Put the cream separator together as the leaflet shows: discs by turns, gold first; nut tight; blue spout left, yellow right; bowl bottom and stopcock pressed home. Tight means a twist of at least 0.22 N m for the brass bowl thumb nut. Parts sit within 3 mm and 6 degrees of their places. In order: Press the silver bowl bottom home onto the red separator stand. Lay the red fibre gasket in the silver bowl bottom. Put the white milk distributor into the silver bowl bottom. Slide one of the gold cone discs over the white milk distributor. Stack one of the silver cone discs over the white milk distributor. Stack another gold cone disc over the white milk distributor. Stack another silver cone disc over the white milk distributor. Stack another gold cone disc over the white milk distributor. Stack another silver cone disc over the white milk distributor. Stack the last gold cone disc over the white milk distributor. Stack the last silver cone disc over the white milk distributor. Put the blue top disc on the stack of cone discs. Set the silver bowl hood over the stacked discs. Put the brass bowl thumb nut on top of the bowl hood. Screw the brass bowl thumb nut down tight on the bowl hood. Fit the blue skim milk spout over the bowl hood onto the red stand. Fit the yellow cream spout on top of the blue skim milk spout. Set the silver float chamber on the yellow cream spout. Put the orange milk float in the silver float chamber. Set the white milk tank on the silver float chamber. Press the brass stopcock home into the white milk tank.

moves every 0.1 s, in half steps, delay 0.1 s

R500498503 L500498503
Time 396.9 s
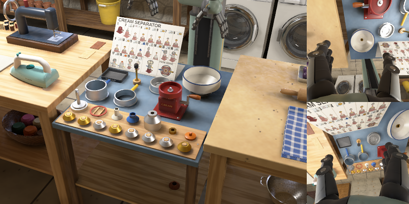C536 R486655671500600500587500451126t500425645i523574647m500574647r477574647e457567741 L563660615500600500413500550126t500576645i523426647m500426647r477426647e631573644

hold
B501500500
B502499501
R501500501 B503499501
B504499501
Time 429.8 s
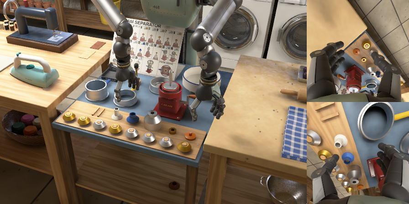C536 R465727583503600505552494585099t500441645i523557647m500558647r477557647e430617635 L549702512500600500407500464070t500544645i523457647m500457647r477457647e575614583

R458528460500488500500e510550485
R473518476499492499500e507534490
R486508491
R496500498499498501500
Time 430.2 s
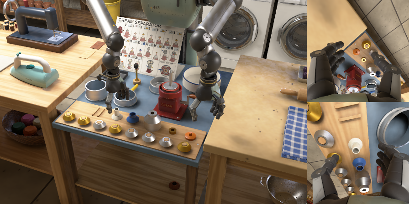C536 R456733575503600506545493589099t500441645i523557647m500558647r477557647e431625633 L549702512500600500407500464070t500544645i523457647m500457647r477457647e575614583

hold
hold
R501508504t500501500i500498500m500499500r500498500
R503516506t500504500i500495500m500495500r500495500
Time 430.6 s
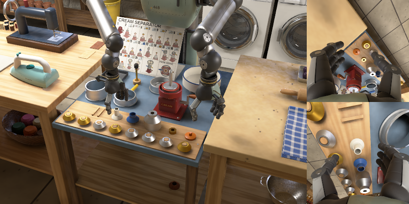C536 R456733574503600506545494589099t500441645i523557647m500558647r477557647e431625633 L549702512500600500407500464070t500544645i523457647m500457647r477457647e575614583

R500518506t500508500i500492500m500492500r500491500
R498516504t500510500i500490500m500490500r500489500
R500514503t500510500i500489500m500489500r500489500
R500514503i500488500m500489500r500489500
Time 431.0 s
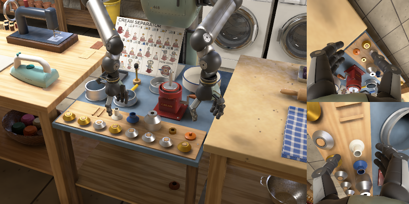C536 R456737575503600506545494589083t500449645i523548647m500549647r477547646e431628632 L549702512500600500407500464070t500544645i523457647m500457647r477457647e575614583

R500514503t500506500i500488500m500489500r500489500
R500514503t500506500i500488500m500489500r500488500
R500512503t500508500i500489500m500488500r500489500e500524497
R498510504t500509500i500495500m500495500r500495500e499524499
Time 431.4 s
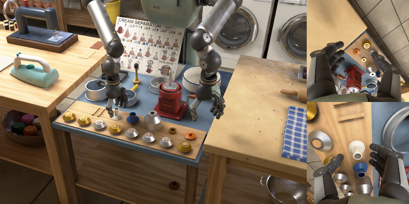C536 R457741575503600506545494589063t500456645i523534647m500535647r477533647e432631632 L549702512500600500407500464070t500544645i523457647m500457647r477457647e575614583

R498508504t500510500i500496500m500495500r500496500e501522499
R499506501t500511500m500497500e504512496
R500506503t500502500i500497500r500497500
R500504503t500501500i500499500r500499500
